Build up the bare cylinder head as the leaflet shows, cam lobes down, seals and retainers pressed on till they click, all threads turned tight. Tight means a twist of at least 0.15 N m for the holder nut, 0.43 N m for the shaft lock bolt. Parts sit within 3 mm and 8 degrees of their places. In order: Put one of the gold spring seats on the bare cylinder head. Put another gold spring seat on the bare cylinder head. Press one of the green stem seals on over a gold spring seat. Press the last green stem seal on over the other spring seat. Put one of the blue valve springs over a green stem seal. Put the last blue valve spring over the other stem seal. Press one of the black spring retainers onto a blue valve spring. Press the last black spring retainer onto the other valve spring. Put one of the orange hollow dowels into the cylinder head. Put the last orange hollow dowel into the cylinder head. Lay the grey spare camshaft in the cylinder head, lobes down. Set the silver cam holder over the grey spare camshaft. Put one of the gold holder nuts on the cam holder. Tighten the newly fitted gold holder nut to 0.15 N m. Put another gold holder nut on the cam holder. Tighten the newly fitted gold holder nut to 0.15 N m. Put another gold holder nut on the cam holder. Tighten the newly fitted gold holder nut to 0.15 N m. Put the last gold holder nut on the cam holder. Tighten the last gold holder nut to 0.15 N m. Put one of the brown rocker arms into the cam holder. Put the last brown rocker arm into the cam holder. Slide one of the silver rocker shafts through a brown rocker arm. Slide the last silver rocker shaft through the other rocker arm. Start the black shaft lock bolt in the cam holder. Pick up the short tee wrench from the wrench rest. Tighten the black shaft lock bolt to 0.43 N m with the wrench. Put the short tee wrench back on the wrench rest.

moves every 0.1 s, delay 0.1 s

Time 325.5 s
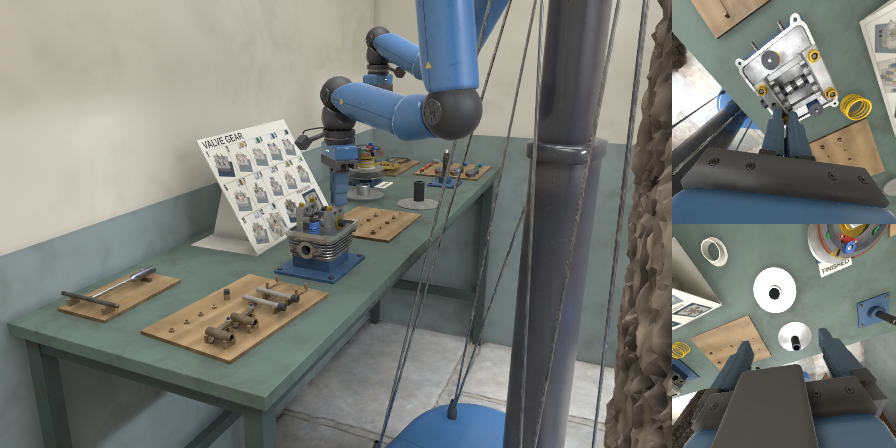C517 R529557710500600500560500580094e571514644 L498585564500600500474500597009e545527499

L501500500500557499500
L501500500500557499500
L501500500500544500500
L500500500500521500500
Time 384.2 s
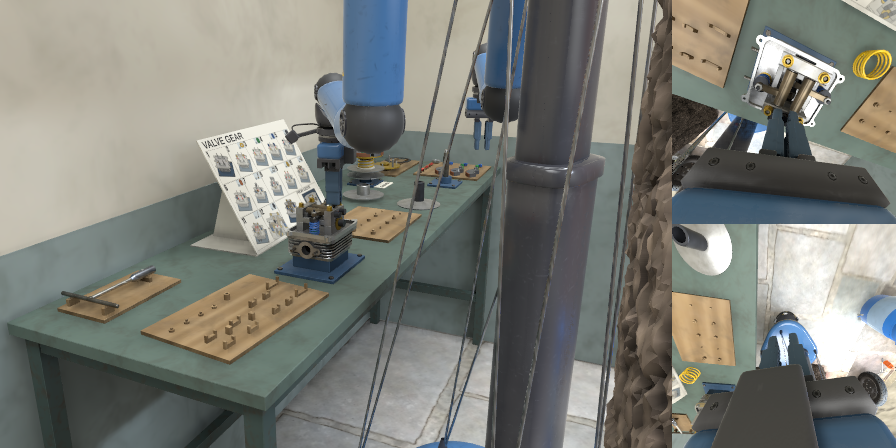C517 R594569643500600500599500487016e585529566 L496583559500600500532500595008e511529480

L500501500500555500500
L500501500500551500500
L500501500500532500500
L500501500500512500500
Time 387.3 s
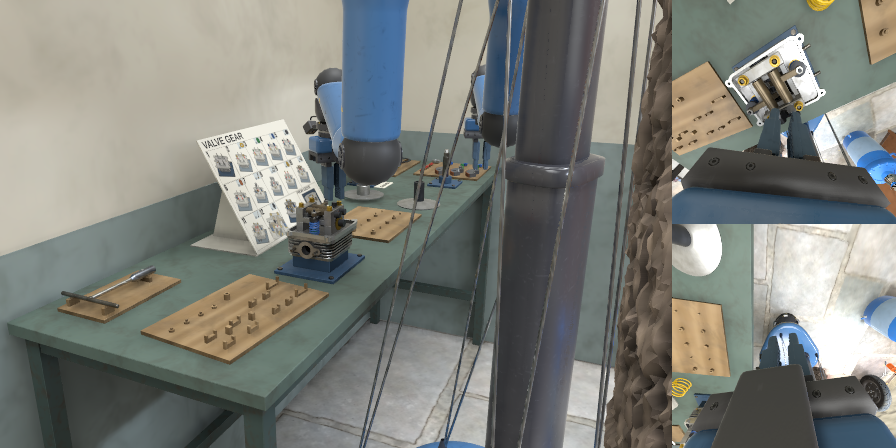C517 R594583643500600500599500487016e585543566 L496581559500600500591500542015e511543483

R500504500e500504499
hold
hold
L500500500
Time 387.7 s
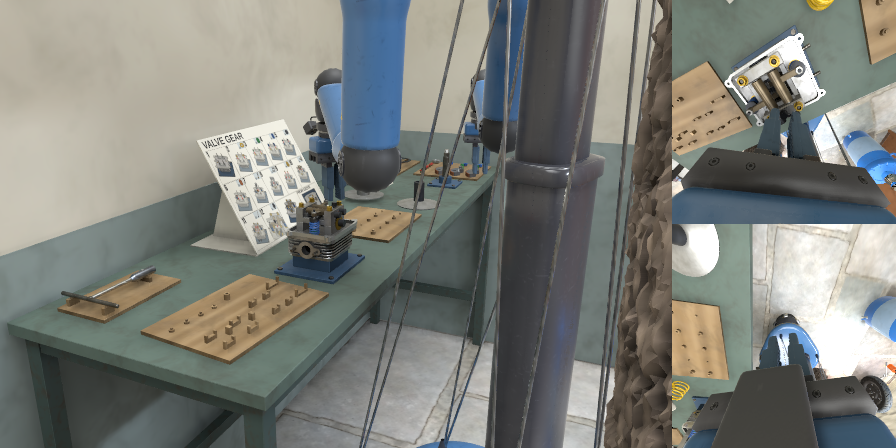C517 R594585643500600500599500487016e585545566 L496581559500600500591500542015e510546484

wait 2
R500502500
R500504500e500505499 Le500505501
R500506499e500508499
R500505500e500506500 L500500500
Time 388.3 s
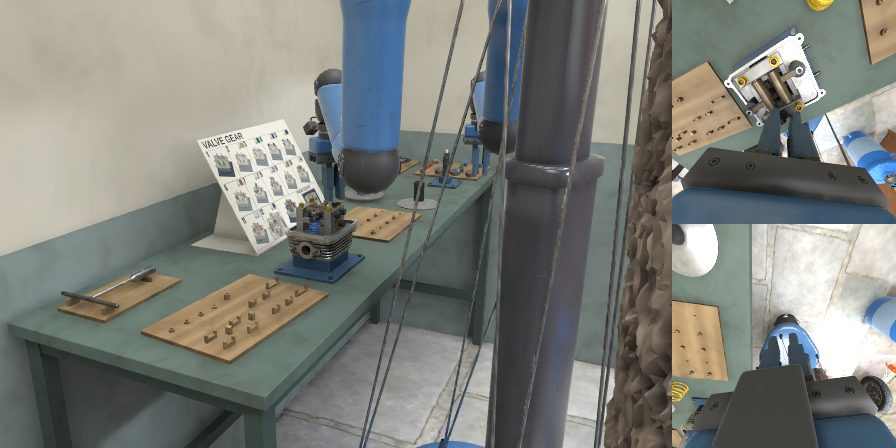C517 R594587643500600500599500487016e585546566 L496581559500600500591500542015e510546484

hold
R500500500
hold
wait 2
R500501500 L500501500501500501500
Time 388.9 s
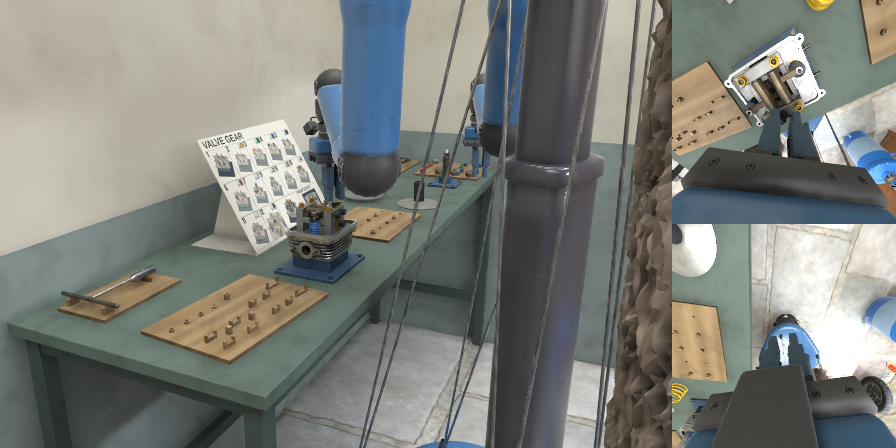C517 R594588643500600500599500487016e585548566 L496581559500600500591500542015e510548484

hold
L500501500500500500500
hold
hold
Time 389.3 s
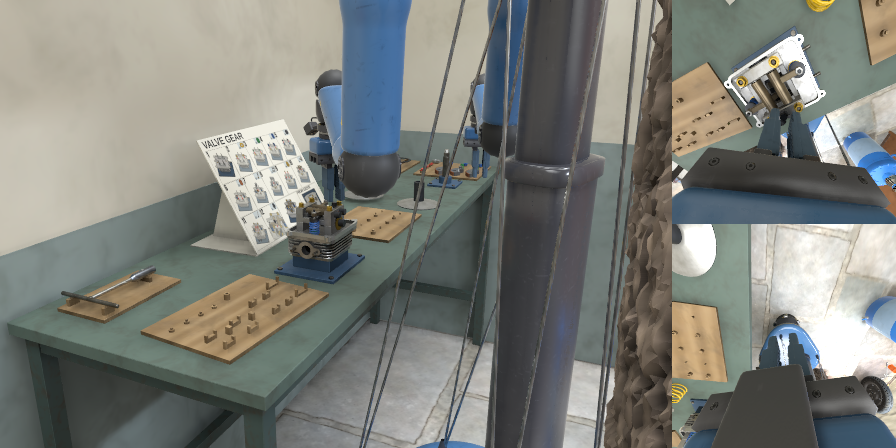C517 R594588643500600500599500487016e585548566 L496581559500600501591500542015e510548484

hold
R500501500
Re500503500 Le500503500
R500501500
L500500500
R500500500
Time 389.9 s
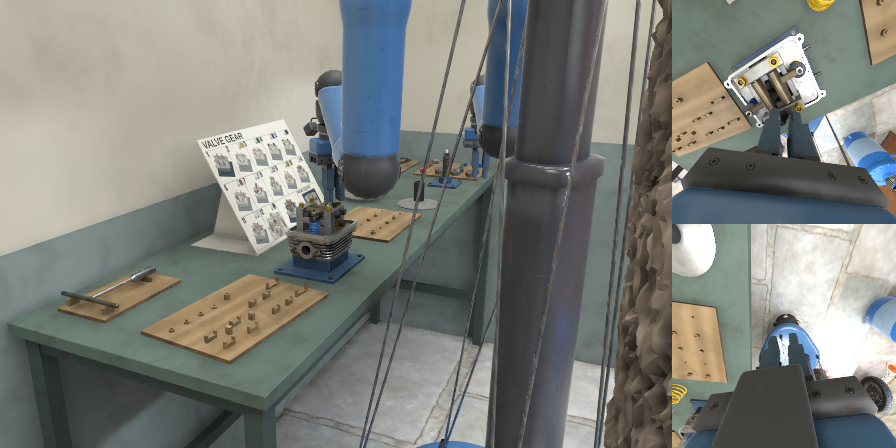C517 R594588643500600500599500487016e585548566 L496581559500600500591500542015e510549484

hold
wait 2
R500501500 L500500500501500500500
R500502500e500503500 L500501500e500503499
hold
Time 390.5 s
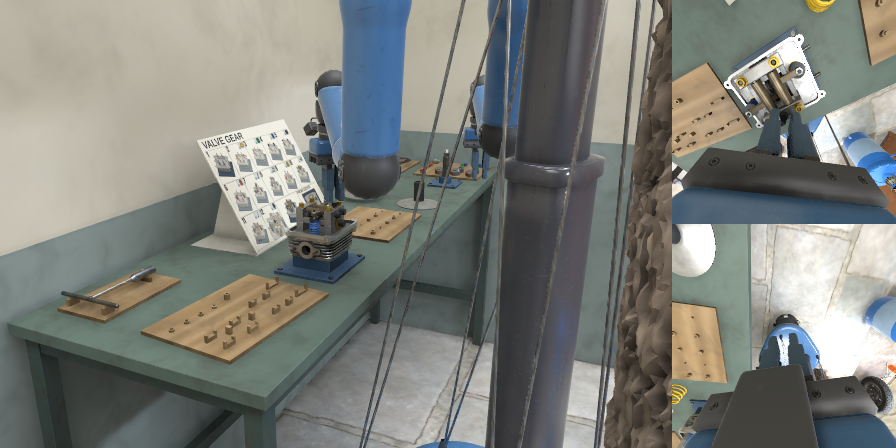C517 R594589643500600500599500487016e585548566 L496581559500600501591500542015e510549484

hold
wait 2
R500501499
R500502499 L500501500
R500502500e500503500 Le500503500
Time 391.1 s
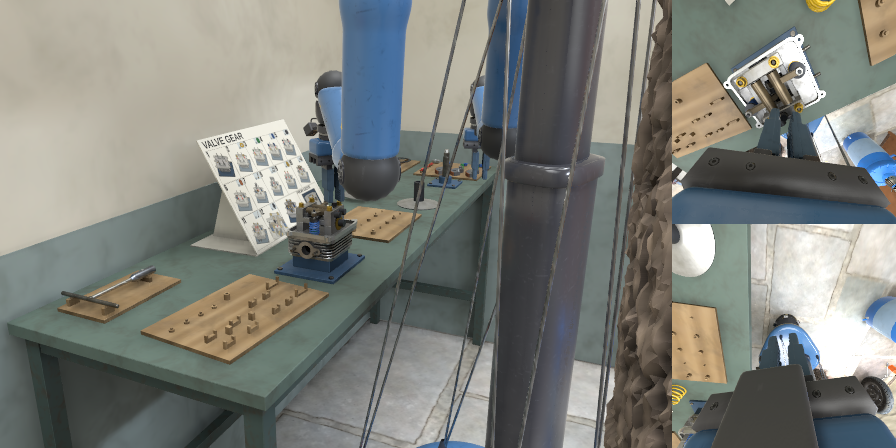C517 R594589643500600500599500487016e585549566 L496582559500600501591500542015e510549484

hold
hold
hold
hold
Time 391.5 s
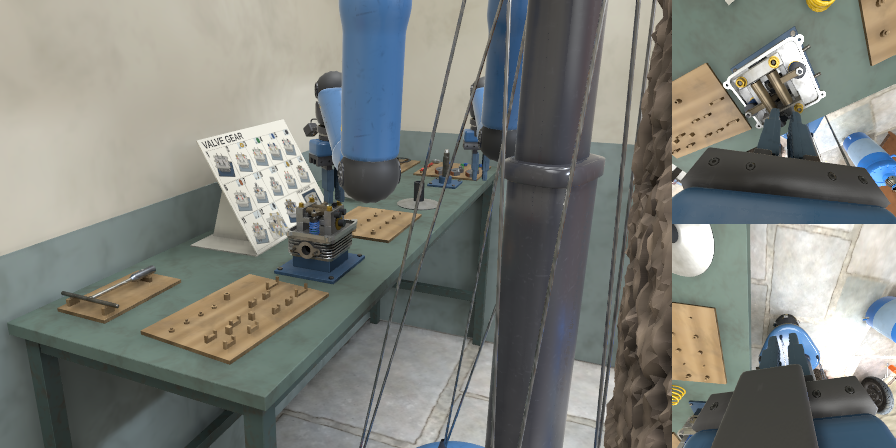C517 R594590643500600500599500487016e585550566 L496582559500600501591500542015e510550484

L499491499506499501508
L498484499511496501500
L493486496510489499500
L487491495507480497500
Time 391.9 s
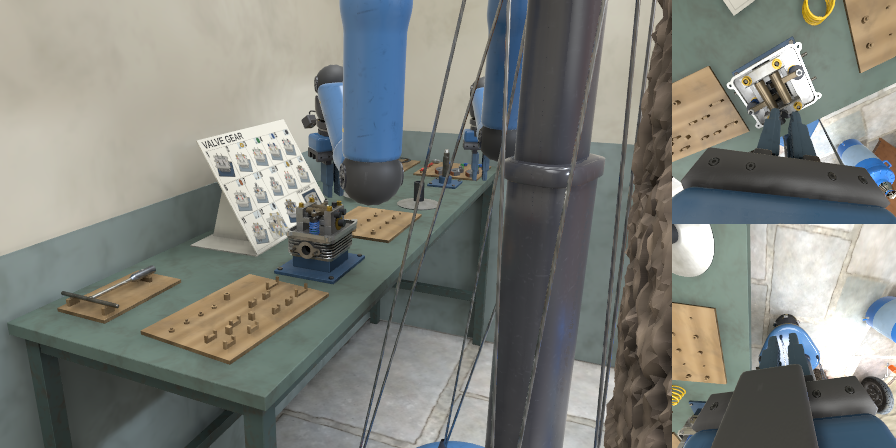C517 R594590643500600500599500487016e585550566 L495578559499599512588496546015e511550480

L479495493505470495500
L474497491505463492500
L473499490504461490500
L473500491502460490500
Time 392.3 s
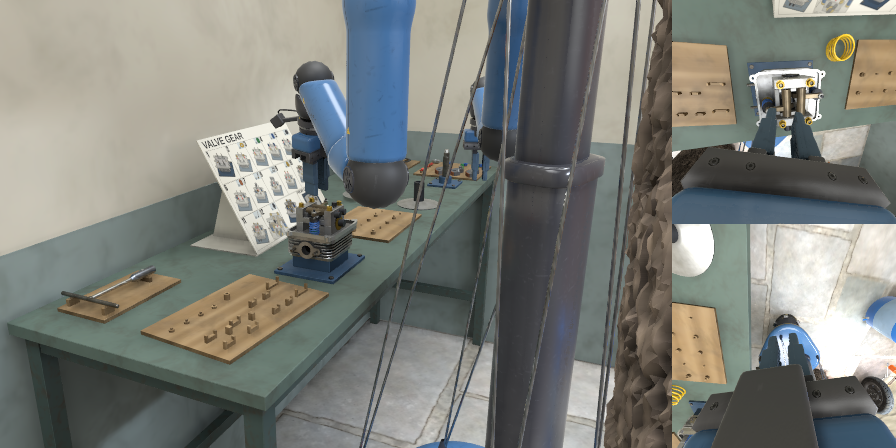C517 R594590643500600500599500487016e585550566 L485576555501598520556483581023e513550476

L473501490502460490500
L473501490502460489500
L473501490501461489500
L472501491500461489500
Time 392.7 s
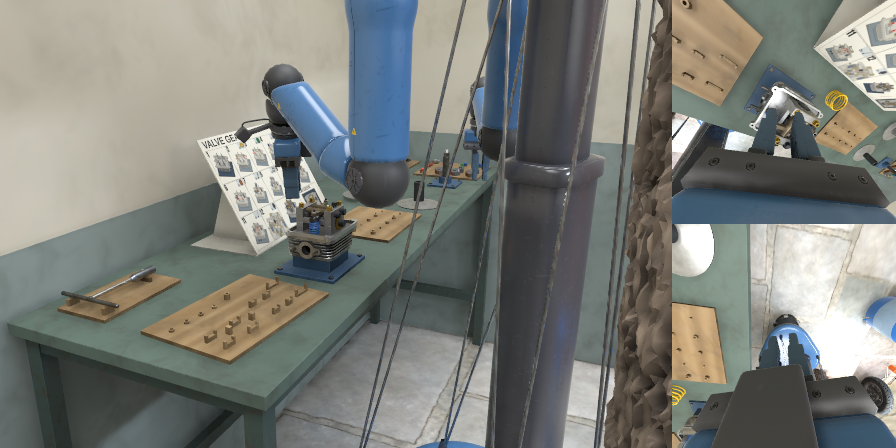C517 R594590643500600500599500487016e585550566 L473576551504597525495476597023e513550476

L473503491500461488500
L473504490500461487500
L473506490499461487500
L473506491499461487500
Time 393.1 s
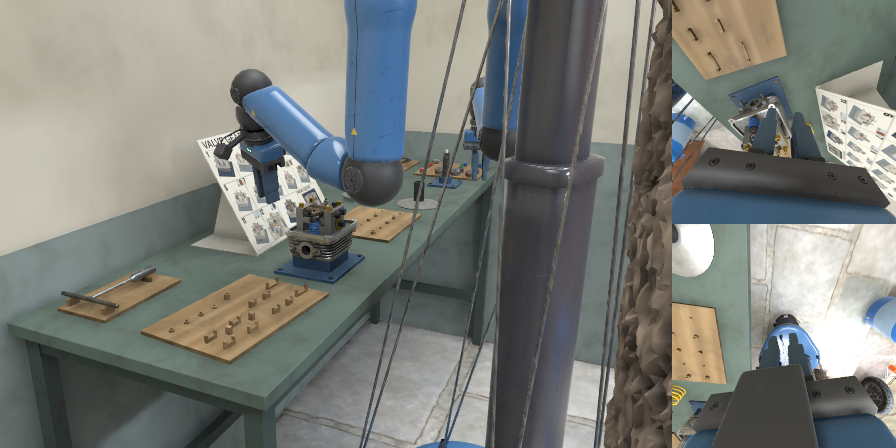C517 R594590643500600500599500487016e585550566 L461577547507596528437483575023e512550479

L473507491499462487500
L473508491499462487500
L474508491499462486500
L474507490499463486500
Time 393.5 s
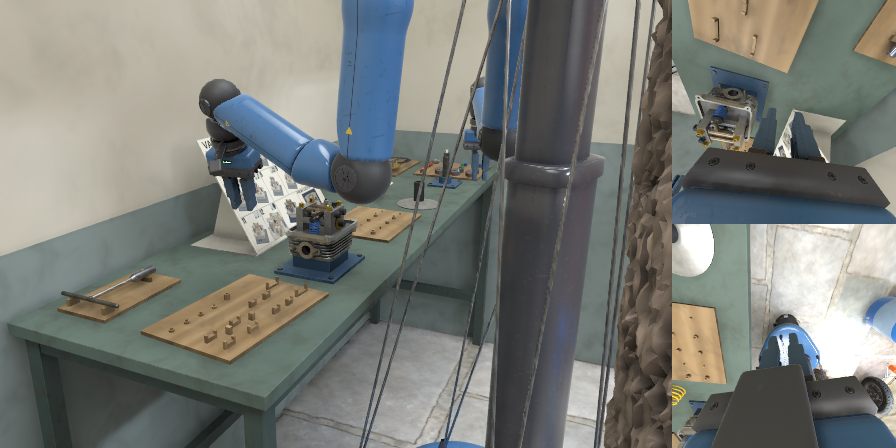C517 R594590643500600500599500487016e585550566 L449581543510594532404501526023e507550482

L473507490498463485500
L473507490497463485500
L474507491497464485500
L474508491498464485500
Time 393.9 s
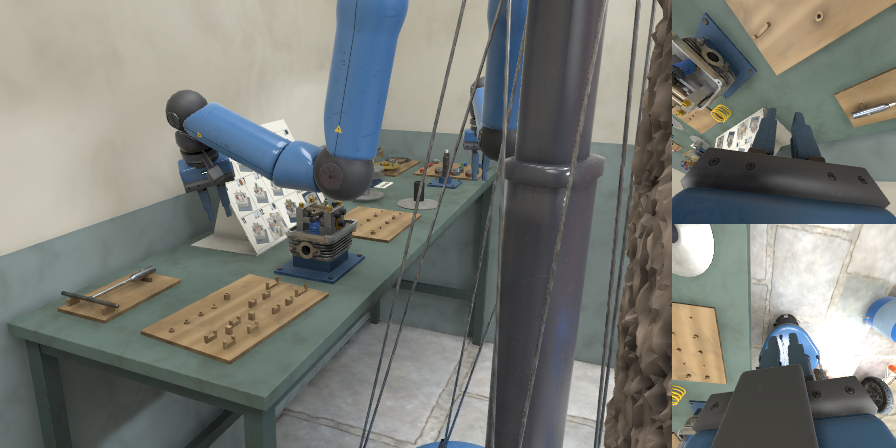C517 R594590643500600500599500487016e585550566 L437584539513593535408524470023e500549485

L474508491498464484500
L474507491497464483500
L474507491496465484500
L475507491496465484500
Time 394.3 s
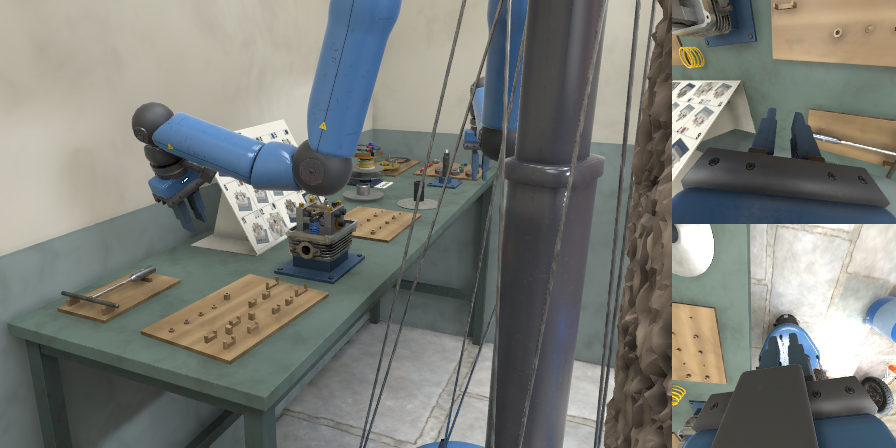C517 R594590643500600500599500487016e585550566 L425588535516591539446541427023e492548486

L475507491496465483500
L474507491496466483500
L474507491496466482500
L475507491496466482500
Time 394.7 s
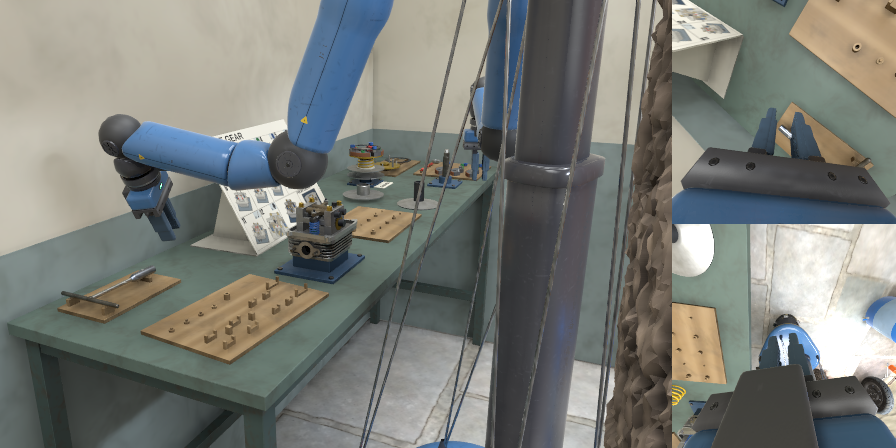C517 R594590643500600500599500487016e585550566 L413591531518589542502543410023e482545487

L475507491495467482500
L475507491494467482500
L477506491495469483500
L478506492495471484500
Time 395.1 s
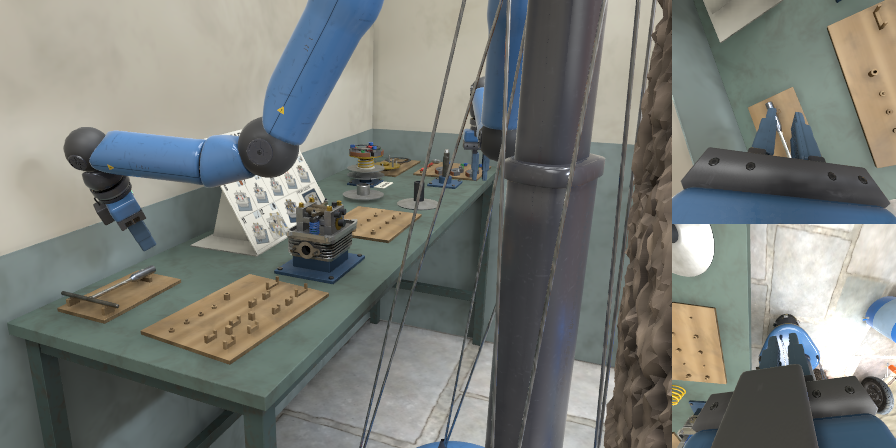C517 R594590643500600500599500487016e585550566 L402595527521587545557527422023e470540487

L480505493495474485500
L482504494496477487500
L485504495497481489500
L488503496498486491500
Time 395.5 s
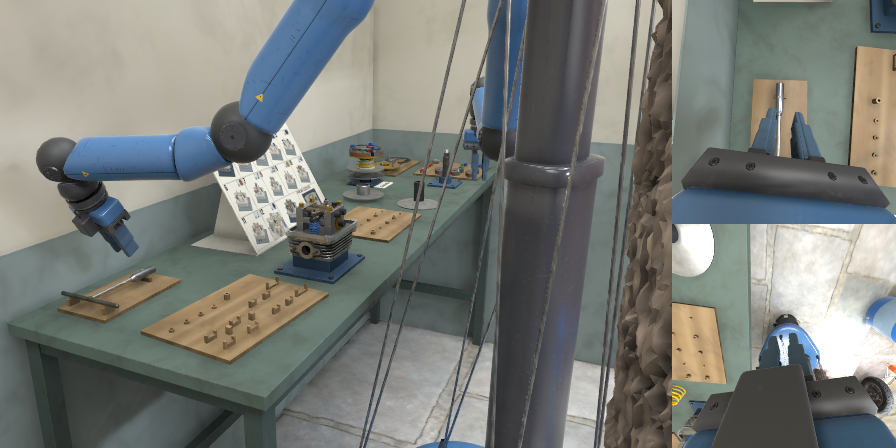C517 R594590643500600500599500487016e585550566 L394597524522585548586507449023e460534486

L494501498500492495500
hold
hold
hold
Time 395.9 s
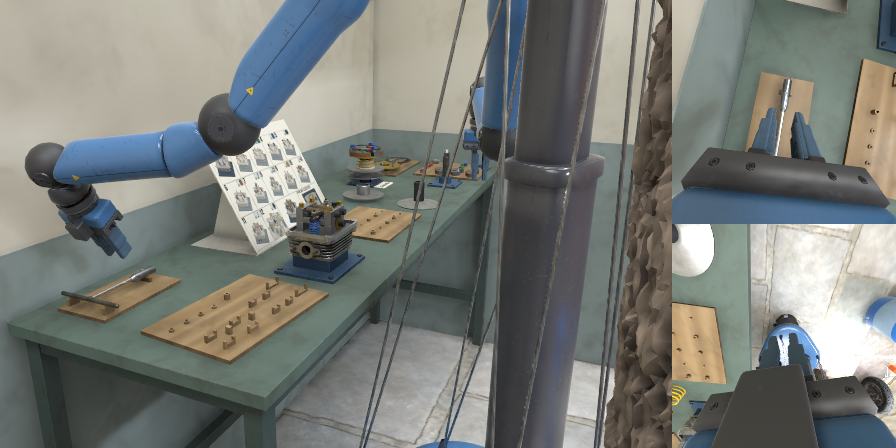C517 R594590643500600500599500487016e585550566 L391598524523584550591500458023e456531486

hold
R500500500
R500505500e500506500 L500505499e500505500
R500513500e500514500 L500513499e500513500
R500519500e500519499 L500519500e500519500
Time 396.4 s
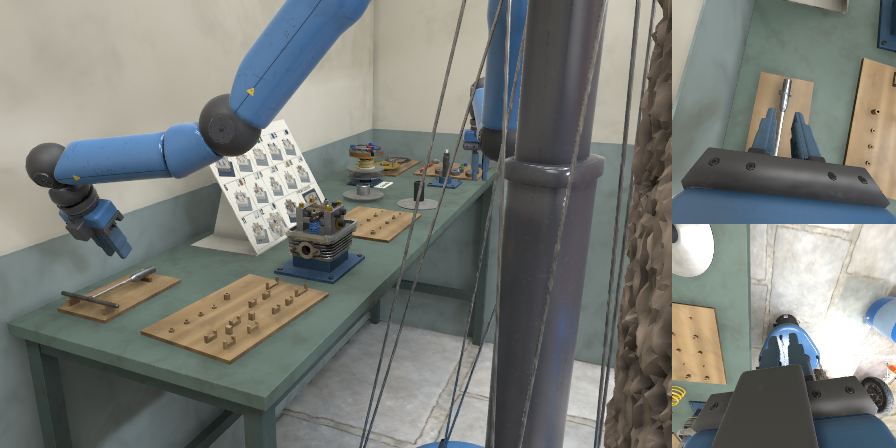C517 R594591643500600500599500487016e585551566 L391599523523584550591501458023e456532486

R500519500e500520500 L500519501e500520501
R500515500e500518500 L500515500e500518500
R500508500e500510500 L500507500e500510500
hold
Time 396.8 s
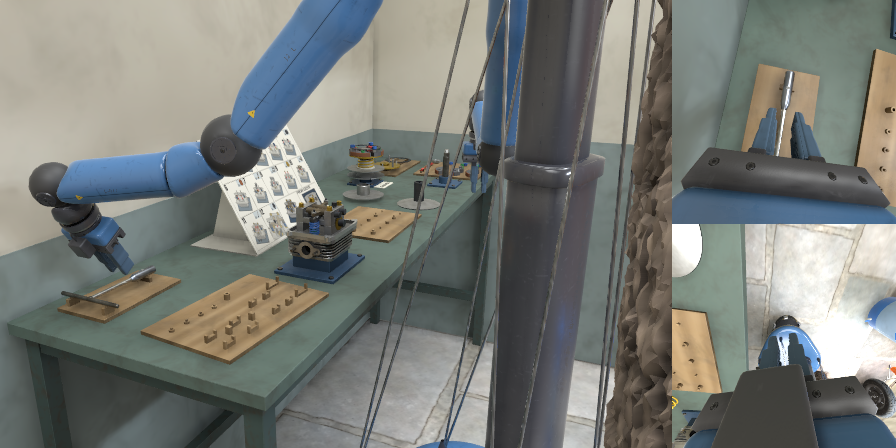C517 R594599643500600500599500487016e585559566 L391607524523584550591500458023e456540486

hold
hold
hold
L501511500
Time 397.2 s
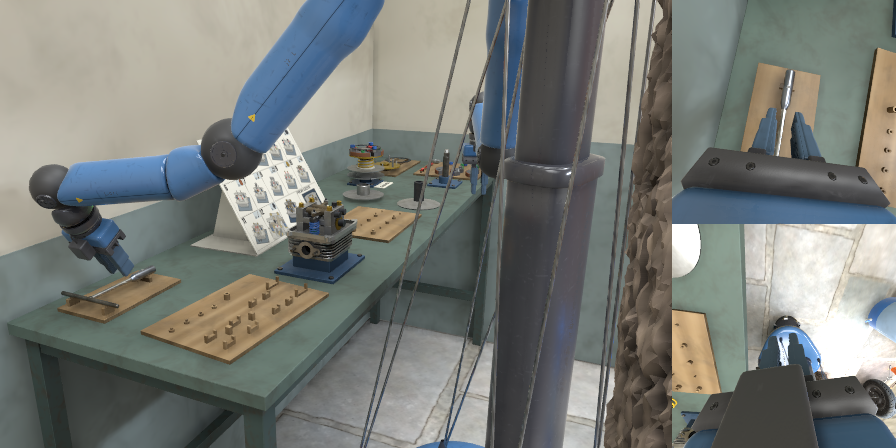C517 R594599643500600500599500487016e585559566 L391607523523584550591501458023e456541486

L501521501500501500500
L501520501
L500514500
L500507500
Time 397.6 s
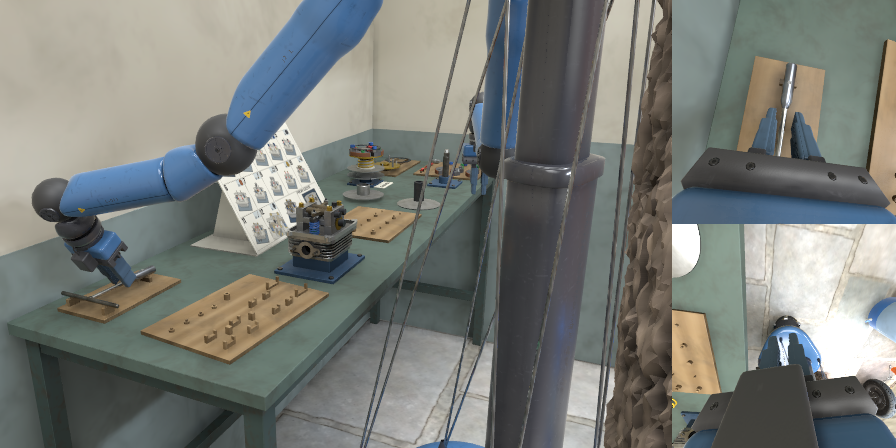C517 R594600643500600500599500487016e585559566 L392614524523584550590500457023e453539486

hold
hold
L500500500499500500476
hold
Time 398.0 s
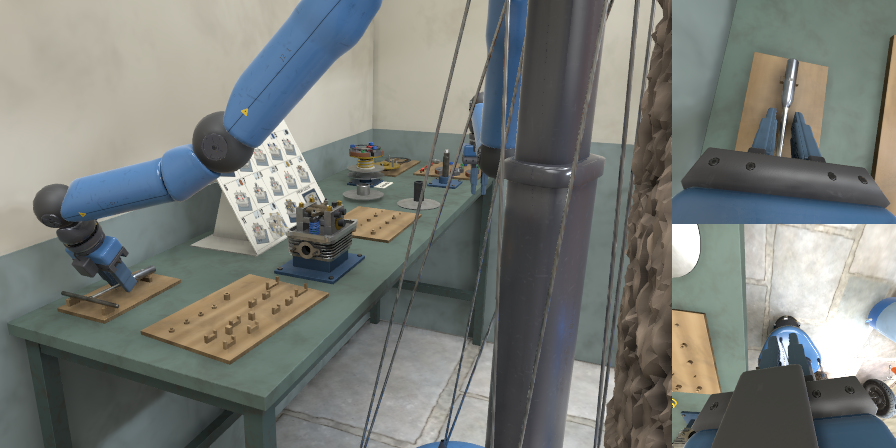C517 R594599643500600500599500487016e585559566 L392615524523584549590500457023e452538486

hold
hold
hold
hold
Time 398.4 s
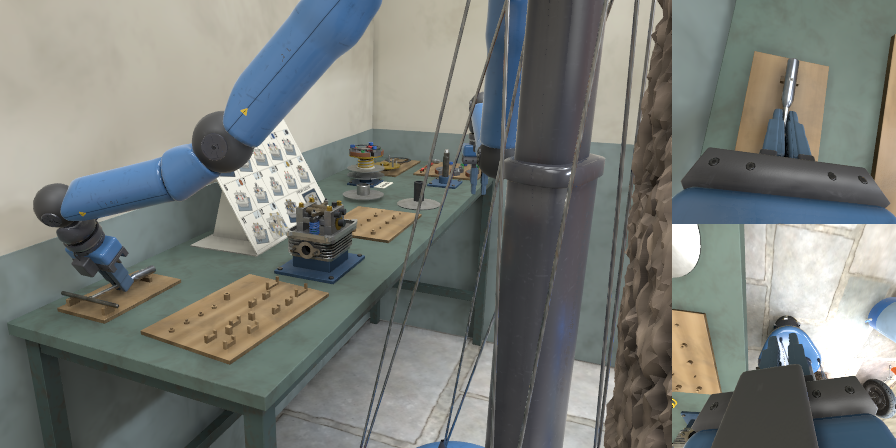C517 R594599643500600500599500487016e585559566 L392616524523584549590500457007e452538486

L501498499
L501493499
L500486500
L500476500
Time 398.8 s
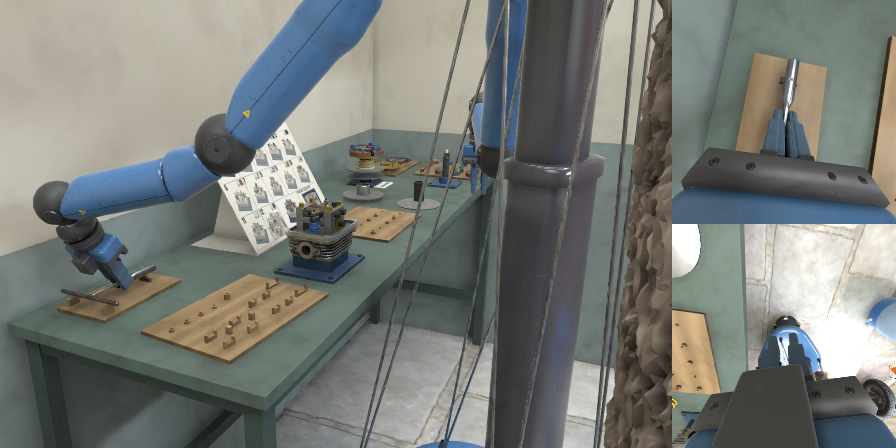C517 R594599643500600500599500487016e585559566 L392614524523584549590500457007e453539486

L500466500
L500458500
L500453500
L501452500
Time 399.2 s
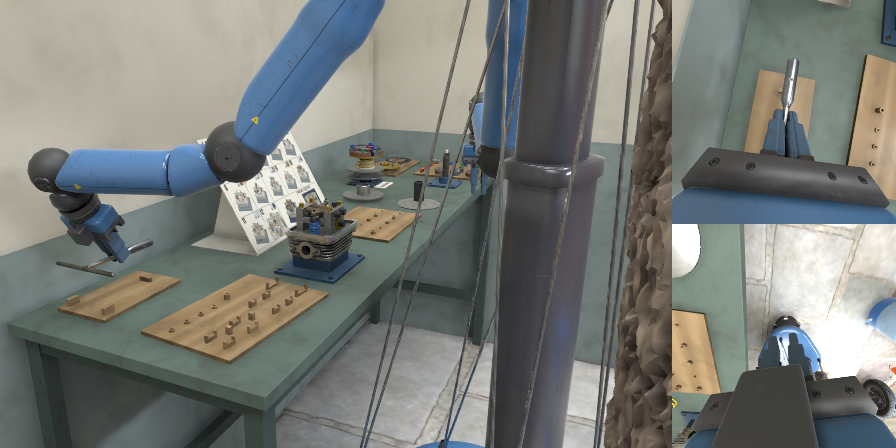C517 R594599643500600500599500487016e585559566 L392598524523584549590501457007e457542486

L501455500
L500464500
L500474500
L500486500
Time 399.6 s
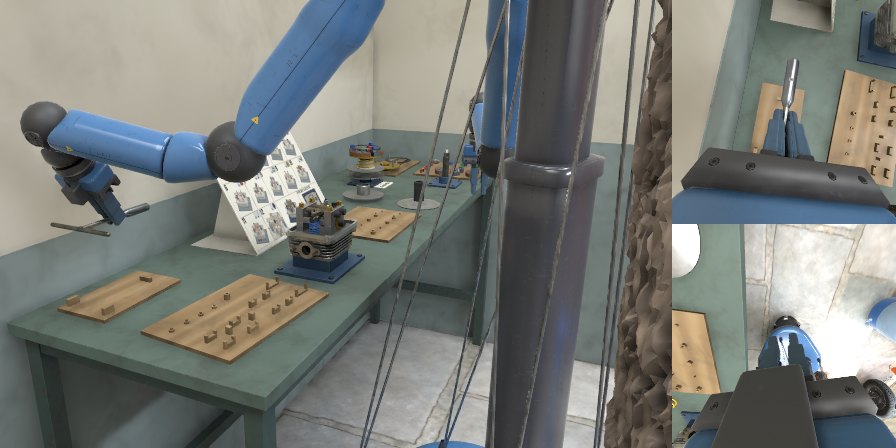C517 R594600643500600500599500487016e585559566 L392580524523584549590500457007e457542486

hold
hold
hold
B499500500
B495498500
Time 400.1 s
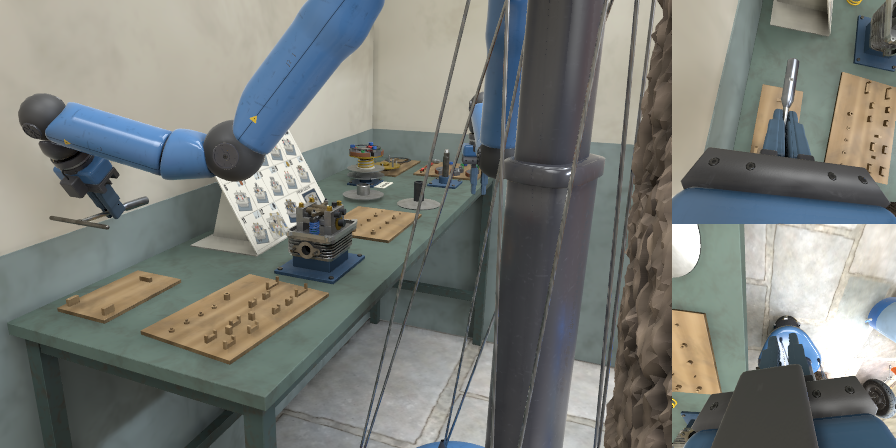C517 R594599643500600500599500487016e585559566 L392578524523584549590500457007e457541486

B489495500
B480492500
B472488501
B465485501
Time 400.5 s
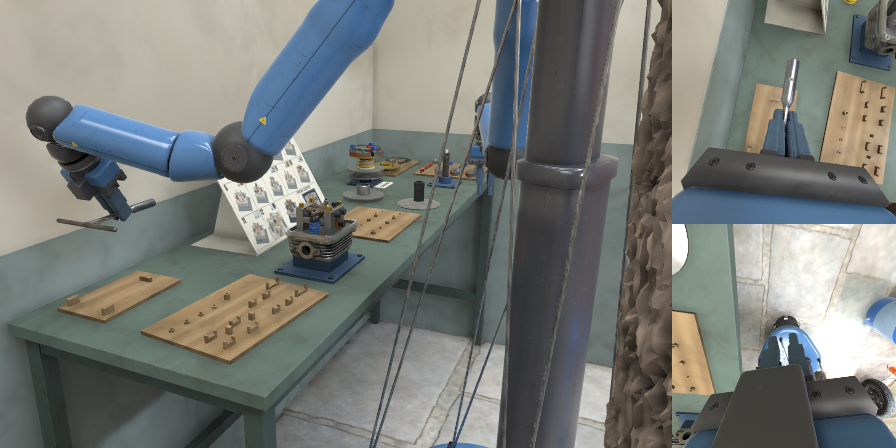C517 R599600641500600499599500488016e590559564 L397579522524584549590500457007e461541484

B459482500
B453480500
B448478501
B445477501
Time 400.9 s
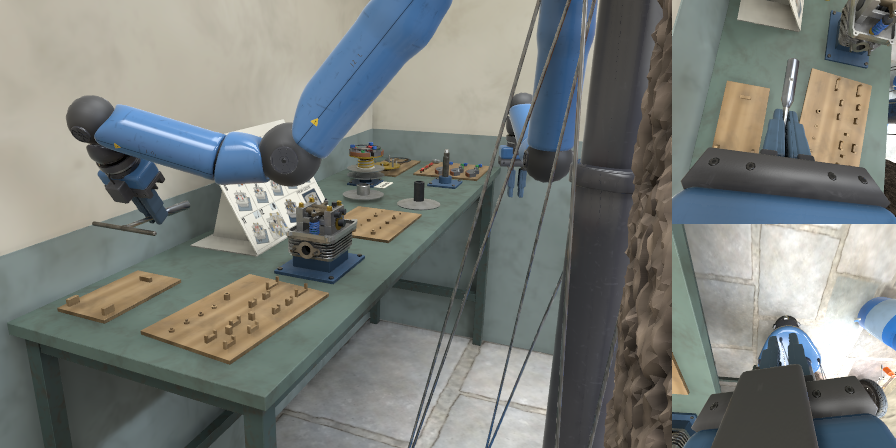C517 R619600634500600500599500488016e609559558 L418578514523584549590500457007e480541477

B443476501
B441475501
B440475500
B441475500
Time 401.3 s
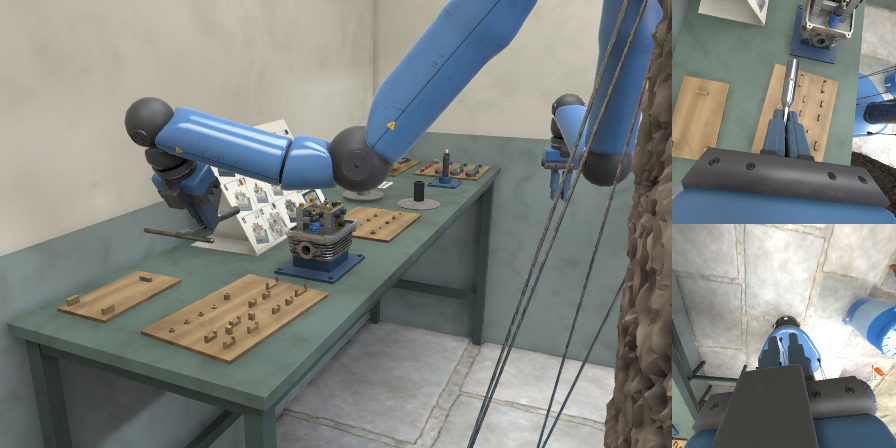C517 R646599624500600500599500488016e634559548 L444578504523584549590500457007e506541467

B444475501
B447477501
B450479500
B455481500
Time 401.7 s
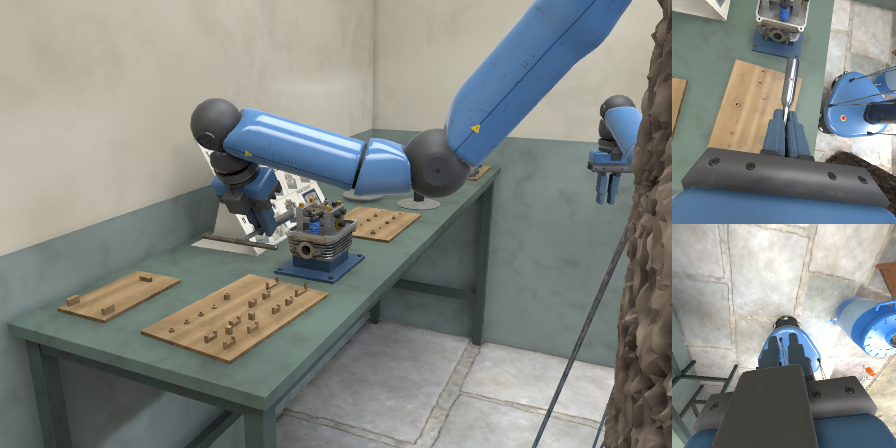C517 R671600615500600500599500488016e661559539 L470578495523584549591500458007e532541458

B461483501
B468486501
B475490500
B483493500
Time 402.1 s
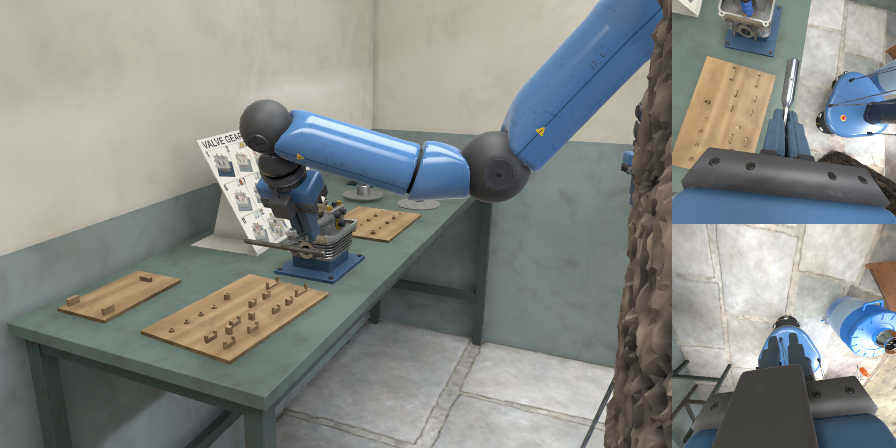C517 R688599609500600500599500488016e679559533 L488578488522584549591501458007e551541452

B491496500
hold
hold
hold
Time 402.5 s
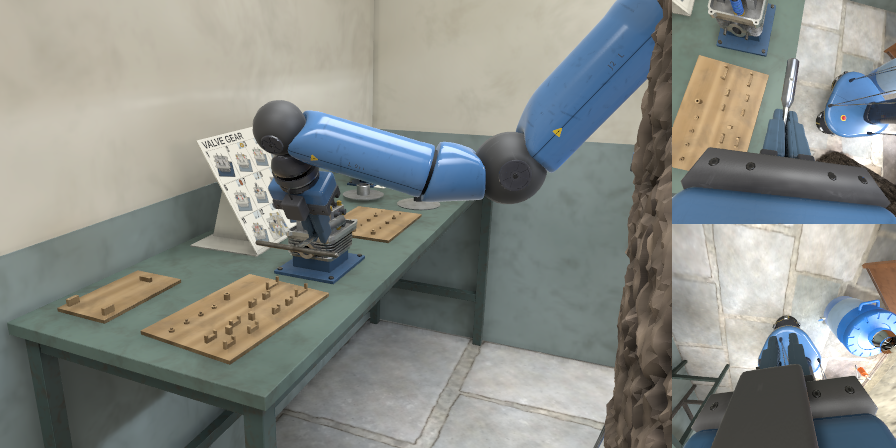C517 R692599608500600500599500488016e684559531 L491578487523584549591500458007e556541450

hold
hold
hold
hold
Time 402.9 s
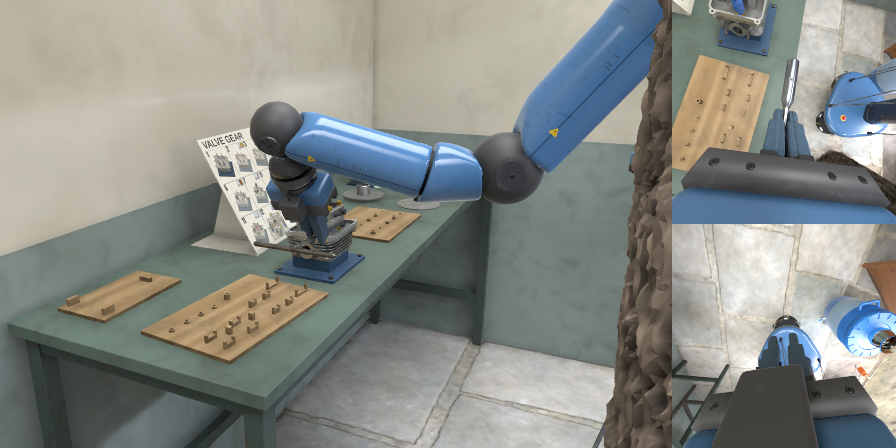C517 R691599608500600500599500488016e684559531 L490578487523584549591500458007e555541450

hold
hold
L494495508495502503500
L489489517489505506500
